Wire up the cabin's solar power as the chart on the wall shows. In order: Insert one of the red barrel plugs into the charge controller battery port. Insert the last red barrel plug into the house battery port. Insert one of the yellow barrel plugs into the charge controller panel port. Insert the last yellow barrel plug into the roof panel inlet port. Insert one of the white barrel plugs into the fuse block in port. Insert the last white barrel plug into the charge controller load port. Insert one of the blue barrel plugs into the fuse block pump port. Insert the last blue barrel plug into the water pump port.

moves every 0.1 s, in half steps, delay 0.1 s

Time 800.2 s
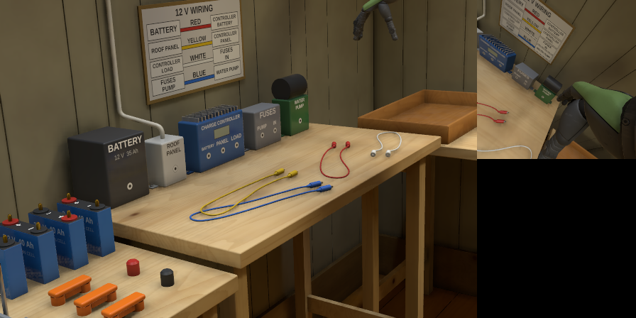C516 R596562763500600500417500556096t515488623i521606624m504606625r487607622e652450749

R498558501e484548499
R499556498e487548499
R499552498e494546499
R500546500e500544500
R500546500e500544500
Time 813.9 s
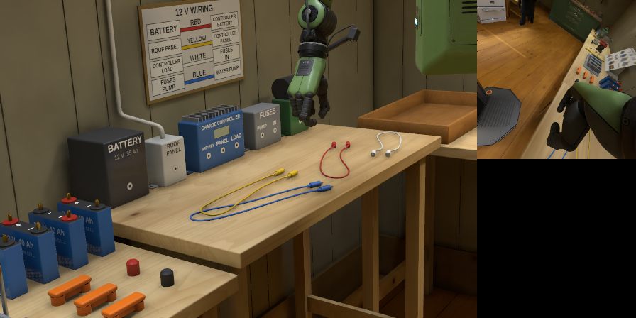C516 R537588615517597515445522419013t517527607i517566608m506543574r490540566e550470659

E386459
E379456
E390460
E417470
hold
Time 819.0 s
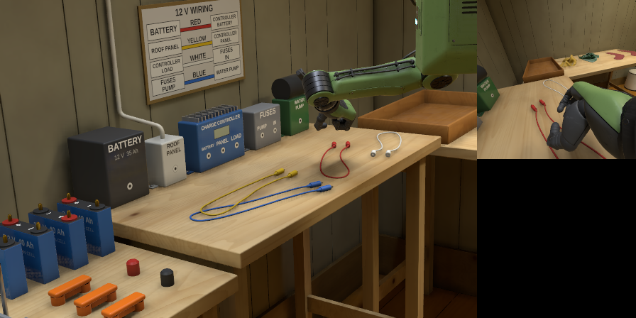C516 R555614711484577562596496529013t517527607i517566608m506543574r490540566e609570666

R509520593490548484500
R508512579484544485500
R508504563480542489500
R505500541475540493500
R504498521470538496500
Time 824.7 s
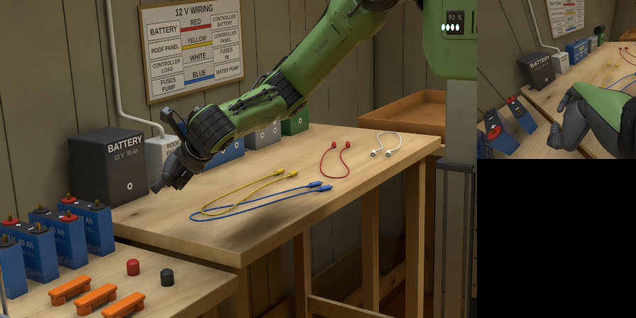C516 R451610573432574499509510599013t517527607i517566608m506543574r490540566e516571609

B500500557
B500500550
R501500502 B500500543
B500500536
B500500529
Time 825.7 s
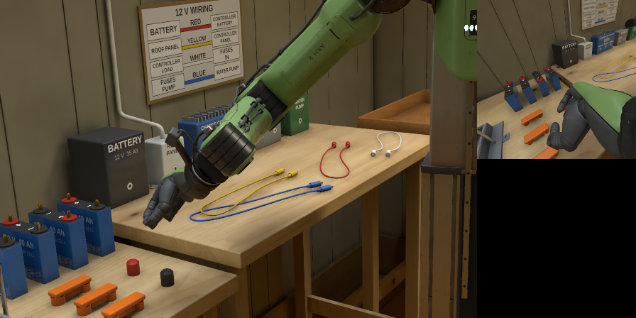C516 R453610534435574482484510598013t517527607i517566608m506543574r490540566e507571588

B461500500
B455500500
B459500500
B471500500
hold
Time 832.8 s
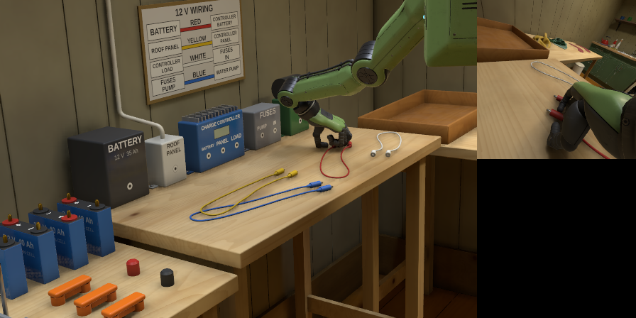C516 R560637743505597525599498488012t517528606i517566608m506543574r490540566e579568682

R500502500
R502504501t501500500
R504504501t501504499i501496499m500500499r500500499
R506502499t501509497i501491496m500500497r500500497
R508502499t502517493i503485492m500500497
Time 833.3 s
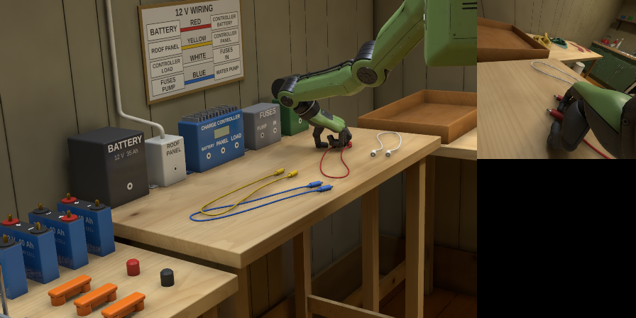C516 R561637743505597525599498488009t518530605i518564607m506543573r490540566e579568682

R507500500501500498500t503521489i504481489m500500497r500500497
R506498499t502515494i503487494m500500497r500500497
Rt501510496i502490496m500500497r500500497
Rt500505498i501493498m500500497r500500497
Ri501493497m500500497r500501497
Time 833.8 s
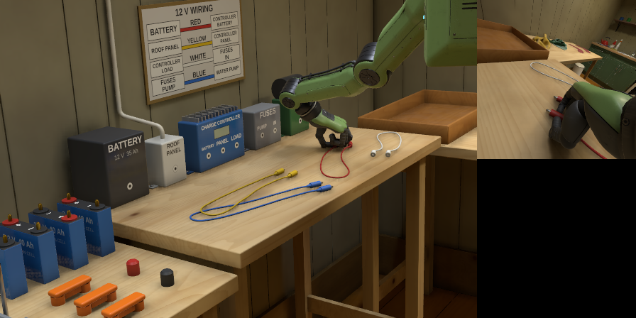C516 R562637743506596526599497488000t518537604i518559606m506543568r490540561e580569682

Rt501513492i503486492m500500497r500501497
Rt502520487i504481487m500500497
Rm500501498r500501498
Rt503523485i505478485m500501498
Rt503522486m500501499r500501499
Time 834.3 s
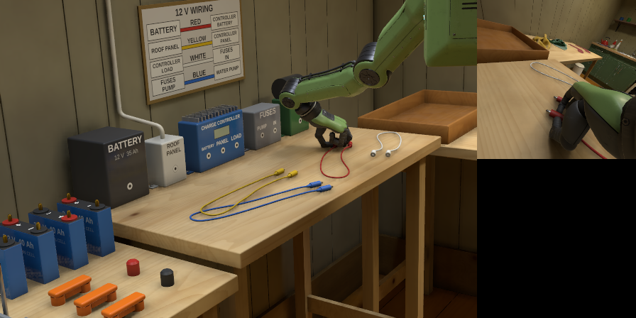C516 R562637743506596526599497488000t518537604i519559606m506544564r490542557e580569682

R500500500m500501499r500501499
hold
hold
hold
hold
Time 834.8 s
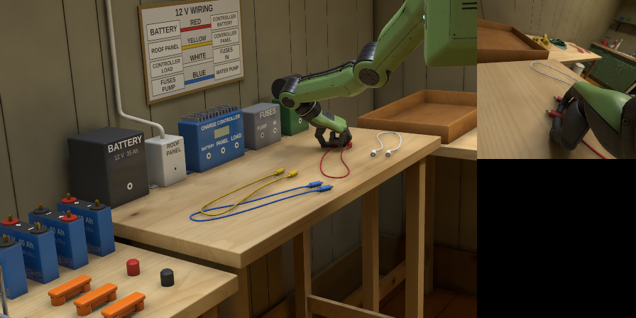C516 R562637743506596526599497488000t518537604i518559606m506545563r490543555e580569682

hold
hold
hold
hold
R500476500500500497500
R498450499500498493500
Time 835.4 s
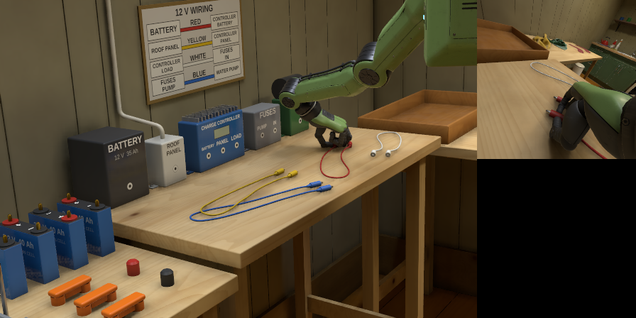C516 R562637743507596526599496488000t518537605i518559607m506545563r490543555e581569683

R491430496503492495500
R484428489508482499500
R477442484518472505500
R471458475524464514500
R450462456520458521500
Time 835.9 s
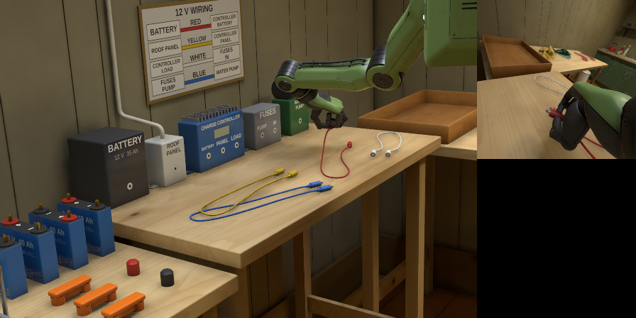C516 R557621741502593536600497504000t518537605i518559607m506545563r490543555e594573683

R427456437509456526500
R408462426497456522500
R398472422486458520500
R394484421480462515500
R393496419474464509500
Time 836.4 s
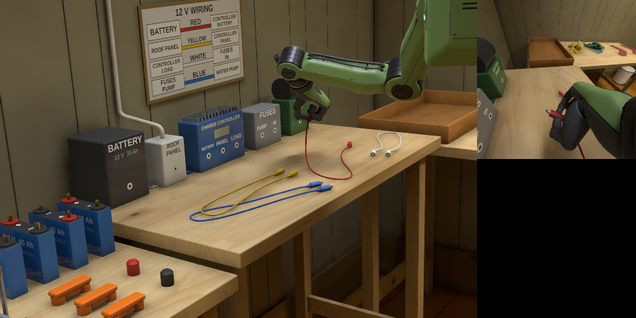C516 R535611723469590530590517541000t518537605i518559607m506545563r490543555e593579676

R395508420467468502500
R395520420465470498500
R397532421472468505500
R399542425481466516500i505477483
R398548434488466521500
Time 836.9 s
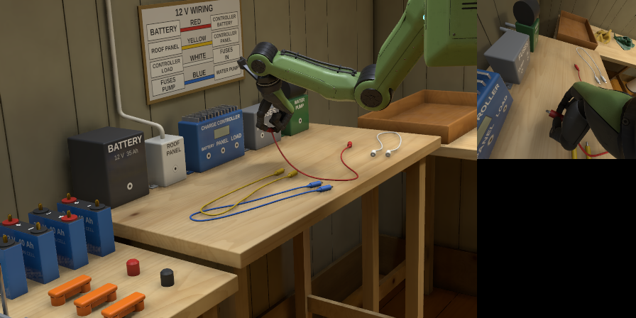C516 R507616700462592494573534559000t518537605i518559607m506545563r490543555e574581663

R396550447490470522500
R405546473493480517500
R421538501495490511500
R447526517498496506500
R469516520499500504500
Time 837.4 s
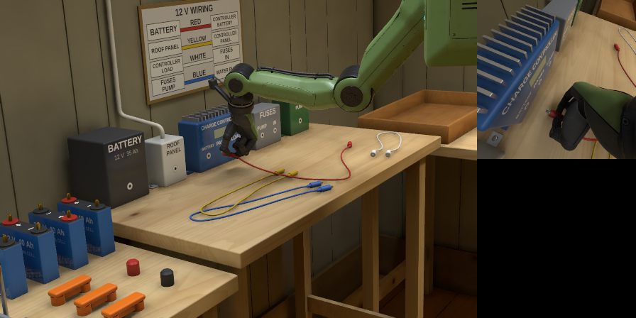C516 R482627692452585479554548569000t518537605i519558607m506545563r490543555e560575657

R488508514
hold
hold
R500498503
hold
hold
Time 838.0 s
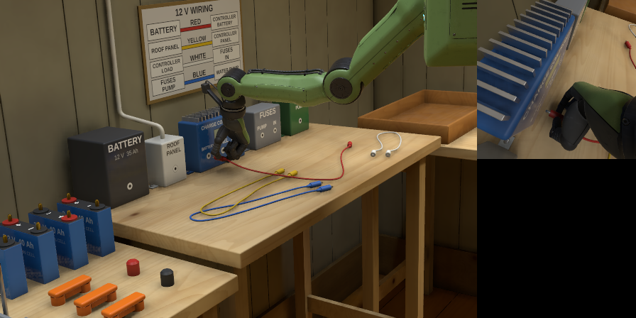C516 R479629694451584479554549569000t518537605i519558607m506545563r490543555e558573657

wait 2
R494500505500496500500
R488498511500494500500
R488498511
R490500508
R491498506
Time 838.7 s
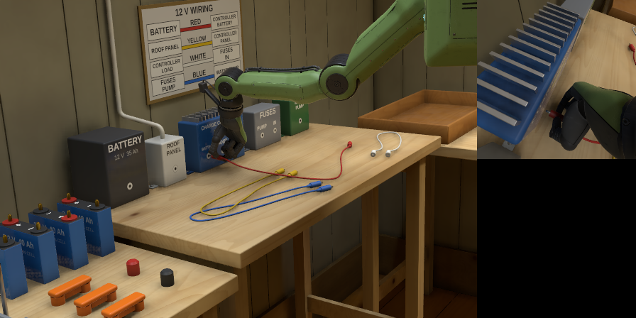C516 R477629696451584478552549570000t518537605i519558607m506545563r490543555e555570658

R491498506
R488496506500500503500
R485494507
hold
hold
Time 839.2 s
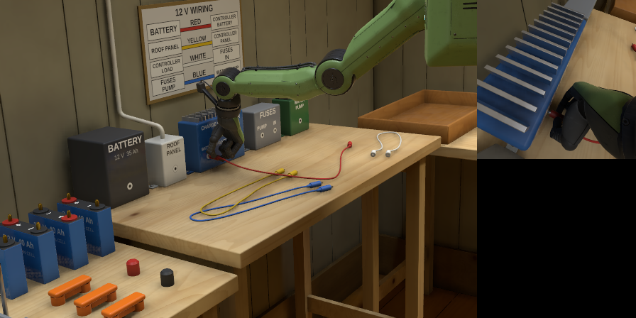C516 R476629697451584477552549570000t517537605i519559607m506545563r490543555e553568659

hold
R484494506499500502500
R476492510
R471490514
R469490513498498503500t505522485i505478484
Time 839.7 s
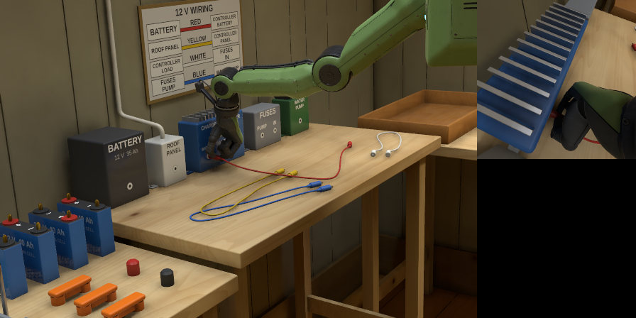C516 R474628698451584477552550569000t516538604i518559607m506545563r490543555e550564659

hold
hold
R484492506502498504500
R491494503503498502500
R497498501
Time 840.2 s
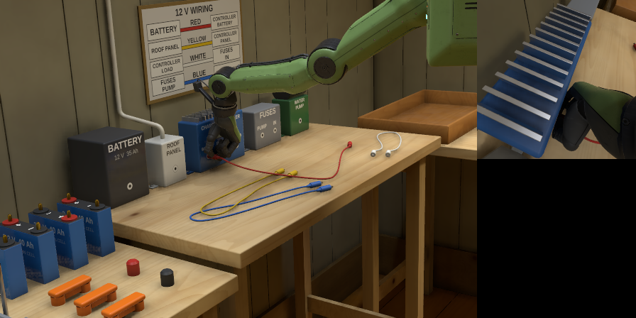C516 R474628698450584477552550569000t514538604i518559607m506545563r490543555e550564659

R503500499
hold
R500500500500498500500
R500500500
hold
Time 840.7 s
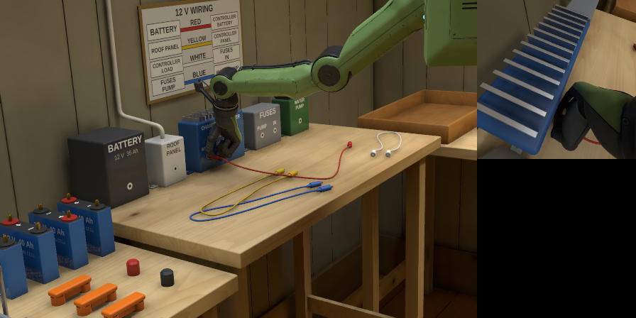C516 R474628698450584477552550570000t516538604i518559607m506545563r490543555e552566659

Rt504517489i504482489
Rt501506497i501493497
Rt500499500i500501500
Rt500498500i500502500
Rt501497501i500503499
Rt500496501i499503500
Rt501494501i499504500m500499505r500498505
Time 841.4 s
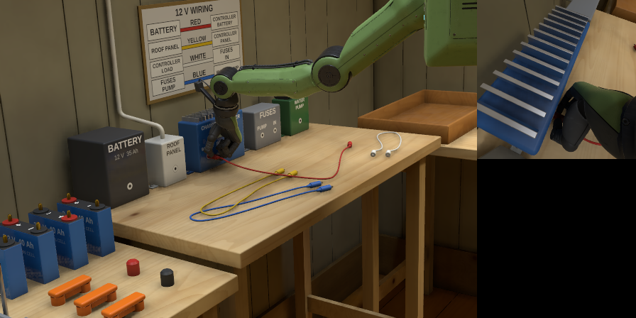C516 R474628698450584477552550570004t516534605i518562607m506545563r490543555e552566659

Rm500499506r500499505
Rm500500506r500499505
Rm500500506r500499505
R501496498500500500500t501498501i500501501m500499505r500499505
R510484500501500498500
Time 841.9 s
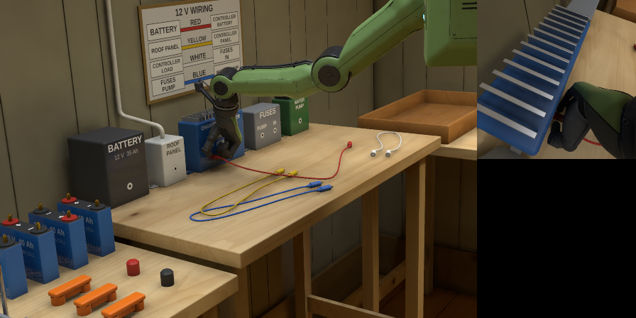C516 R474628698450584477552550570011t517529606i517566607m506544570r490541562e552566659

R525472503502502497500m500500502r500500502
R550462513506508495500
R577462522508518491500
R602472535508530489500
R618486543510540485500
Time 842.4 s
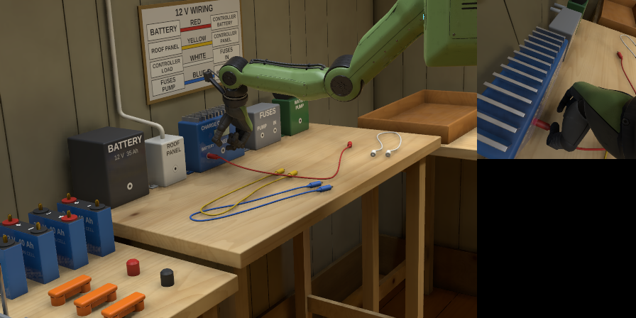C516 R488620702453587486561543567013t518527607i517567608m506544574r490541566e565575663

R624496550512548486500
R625500551515552486500
R625504551518554488500
R624506552521552488500
R624506552524548487500
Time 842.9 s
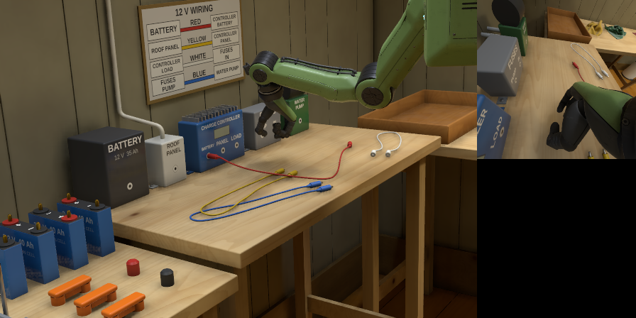C516 R521620716464592518589527537013t518527607i517567608m506544574r490541566e584580672

R624504552525542488500
R618504551527532489500
R607504545525524488500
R587504536520516489500
R561502525513508492500
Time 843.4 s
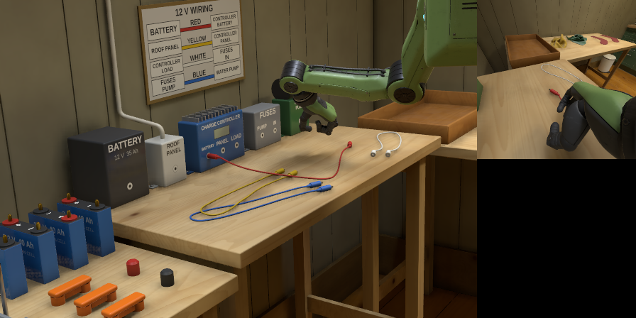C516 R549621729482587546598513513013t518527607i517567608m506544574r490541566e600579678

R530500513506504495500
R509500504
hold
hold
B496500500
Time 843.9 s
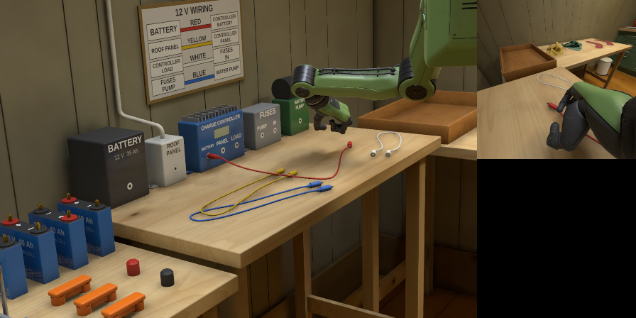C516 R558621733488585551599509510013t518527607i517567608m506544574r490541566e606578680

B484500500
R503498500 B472500500
B467500500
B474500500
hold
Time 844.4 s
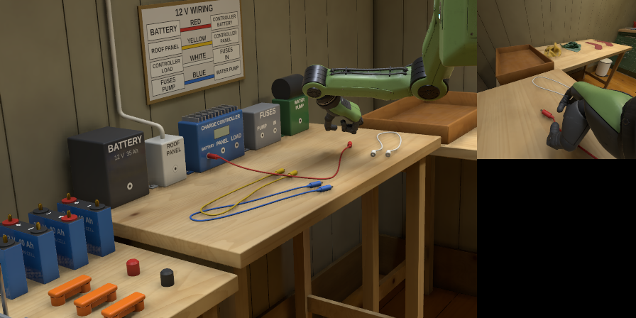C516 R570621730488585551599509510013t518527607i517567608m506544574r490541566e618578677

hold
hold
R497502501500500500500
hold
hold
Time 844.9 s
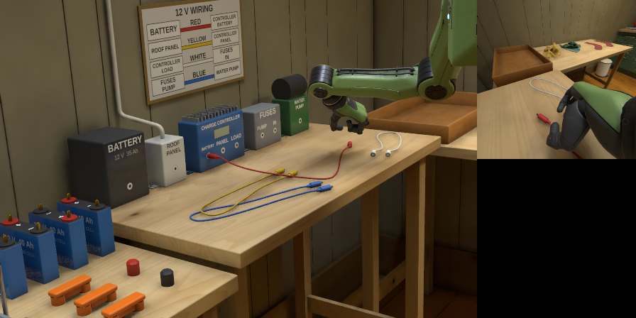C516 R570622730488585551599508510013t518527607i517567608m506544574r490541566e618578677

hold
hold
R497504508498512499500
R500504514497524498500
R497508525492528494500
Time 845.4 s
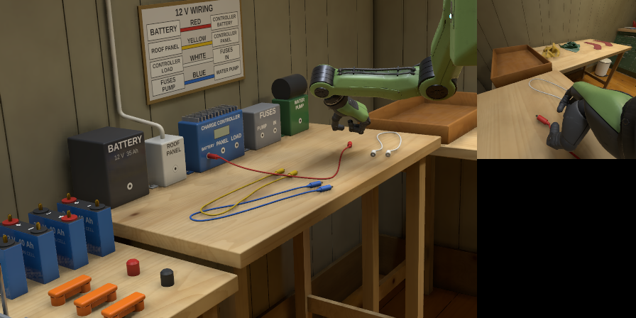C516 R570622731491585551600508504013t518527607i517567608m506544574r490541566e614578677

R496508534485530490500
R497508532478530490500
R499504519474530489500
R500500503468530490500
R501496488465528490500
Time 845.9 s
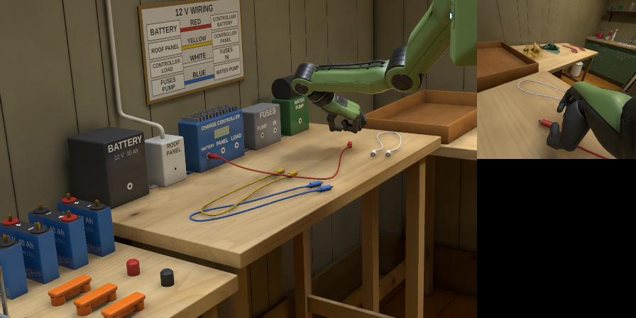C516 R570624737511593534597497476013t518527607i517567608m506544574r490541566e592567681

R501494474464522492500
R501496467465516495500
R502504470472506498500
R502514477481496499500
R502512487
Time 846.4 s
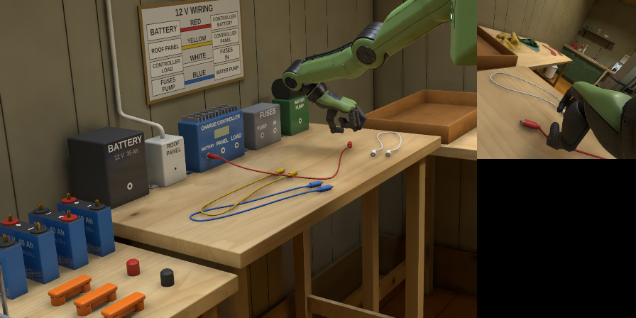C516 R571624730519598504592483465013t518527607i517567608m506544574r490541566e579556682

hold
hold
hold
hold
R504510515508494503500
R509520533515486506500
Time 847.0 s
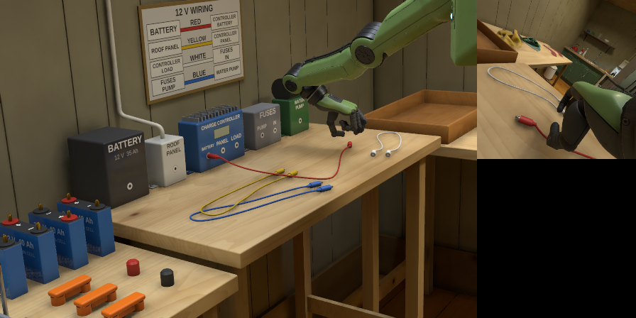C516 R571626730518598504594484468013t518527607i517567608m506544574r490541566e580557682

R510526541520480509500
R507526542523476509500
R506530536520478509500
R507534529516484509500
R503532517509492508500
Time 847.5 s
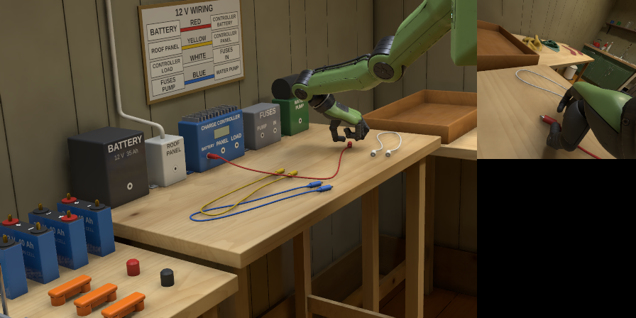C516 R573634740508597524599496484013t518527607i517567608m506544574r490541566e590566681

R501526506
R498514499
hold
hold
R500502500500500500500t499504500i500495500
Rt499505500
